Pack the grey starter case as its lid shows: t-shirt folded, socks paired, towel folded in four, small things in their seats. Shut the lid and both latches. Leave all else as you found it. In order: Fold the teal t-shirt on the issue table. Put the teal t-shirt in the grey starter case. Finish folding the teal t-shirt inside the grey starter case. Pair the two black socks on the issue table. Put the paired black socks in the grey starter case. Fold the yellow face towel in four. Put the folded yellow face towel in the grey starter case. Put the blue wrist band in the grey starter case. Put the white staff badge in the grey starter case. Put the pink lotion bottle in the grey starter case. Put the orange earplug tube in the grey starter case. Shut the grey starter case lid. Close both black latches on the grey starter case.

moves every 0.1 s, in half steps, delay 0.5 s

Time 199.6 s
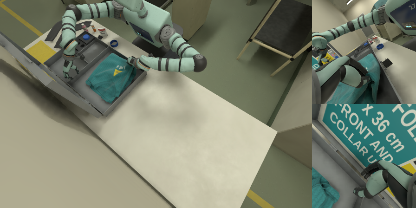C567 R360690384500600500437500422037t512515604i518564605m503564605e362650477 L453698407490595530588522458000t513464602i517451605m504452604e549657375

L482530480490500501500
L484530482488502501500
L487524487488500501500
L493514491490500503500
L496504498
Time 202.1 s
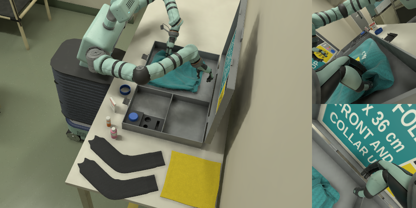C553 R584822543500600500596500474037t512515604i518564605m503564605e498782508 L538849615486598485507516599024t512480605i518444605m504441605e526796712

L513432493508484486500t500504500i500497500m500497500
L519434490509478489500
L530446487508472493500
L538458485508468498500
L543468485506468501500
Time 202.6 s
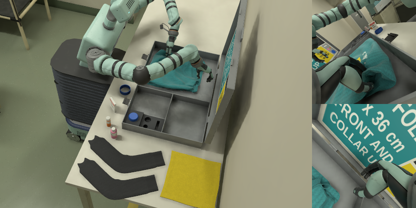C553 R584823543500600500596500474037t512515604i518564605m503564605e498782508 L538846615490599486506515599034t512483605i518437605m503437605e525794713

L545474486506468501500
L544478483506468501500
L544482483503466502500e518484469
L545486484502466501500e516482468
L547488485503468499500
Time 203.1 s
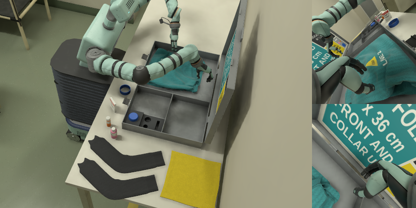C553 R584822543500600500596500474037t512515604i518564605m503564605e498782508 L546831612501600494484506599040t512487605i518434605m503434605e525786709

L545488484503468499500
L545494486503466499500
L544496488501466498500
L542500487500466500500
L542500487500466500500
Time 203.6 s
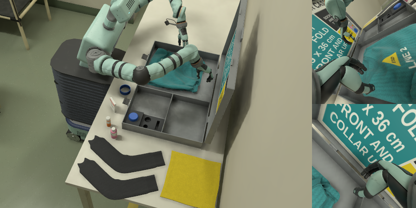C553 R584823543500600500596500474037t512515604i518564605m503564605e498782508 L559826608500600498454501589040t512487605i518434605m503434605e530781701

L543502489501468498500
L541506488501468498500
L538508489500468500500
L532506493499474497500
L521506496499482497500
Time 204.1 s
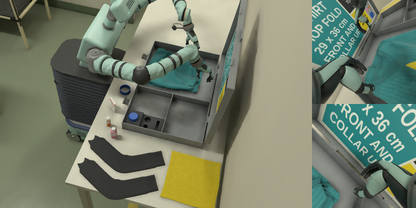C553 R584823543500600500596500474037t512515604i518564605m503564605e498782508 L572825604499600500428500570040t512487605i518434605m503434605e534778692

L508502498
L500500500500498500500
L497498501
hold
hold
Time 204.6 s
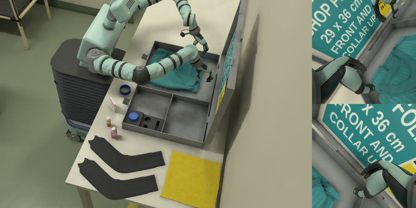C553 R584822543500600500596500474037t512515604i518564605m503564605e498782508 L583826601499600500412499548040t512487605i518434605m503434605e537777683

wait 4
R490504510499500497500t500501500 L497502505499496497500i500501500m500501500
R481512522498500495500 L497508510499490497500t501498500i500503500m500502500
R476522530499500493500t500505500i500497500m500499500 L497514514498486495500t501494499m500501500
R473532535498500492500t500501500i500498500m500498500 L496522516498484495500t500498500m500502500
R472538535498500492500t500504500i500497500 L497528514498484495500t500497500i500502500
R473542531498500495500t500499500i500501500 L498534512498486495500t500493499i500505499m500503499
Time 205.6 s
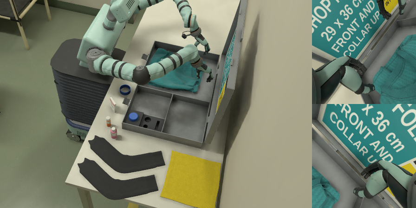C553 R583823543500600500596500474037t512515604i518564605m503564605e498782508 L585827601500600500409500542040t512487605i518434605m503434605e538777681

R479548525499500497500i500501500 L497538510500492496500t500499500i500501500m501500500
R483552518 L496542507499496497500t500502500m500500501e507516495
R485554510501500498500 L495548504m500500501
R489554508 L496548503500498500500
R494542503 L496540503
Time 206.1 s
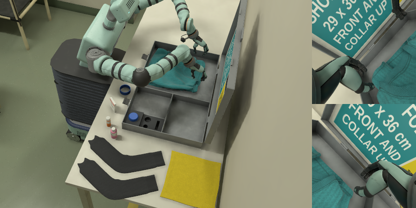C553 R577832552507600498596493474031t513518604i518561605m503562605e498784506 L585834604505600498405505529033t513483604i518437605m503437605e538778683

R495526502 L497528501
R496512500 L496512500
hold
hold
Rt500499501 Lt500501500
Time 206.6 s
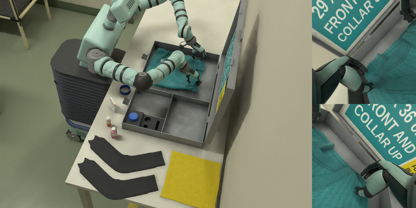C553 R574847556509600498596491474033t512517604i518563605m503562605e500791506 L585847606507600498404507526033t513483604i518438605m503437605e539783683

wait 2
Lt500501501
R498498499
Rt500499500
Lt500501500
Rt500498500
hold
